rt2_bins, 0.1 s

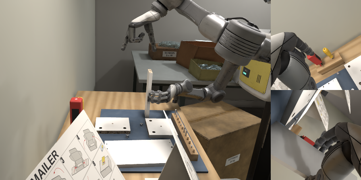R 570 -133 125, 100 -5 1, 5 100 0, 59, tips 12 13 134, 25 88 135, 6 89 135, -11 89 131. L 671 69 408, 0 0 -100, -100 0 0, 73, tips 9 10 133, 16 -111 135, 6 -47 81, -11 -44 73. Base. Camera 805 1023 590, -13 -93 -35, -99 12 6

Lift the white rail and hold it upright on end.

0 128 128 128 128 128 128 145 128 128 128 128 128 128 128 128 128 128 128 128 127 128 126 129 127 124 94 128 124 128 128 131 128 128 128 128 128 128 128 128 128 128
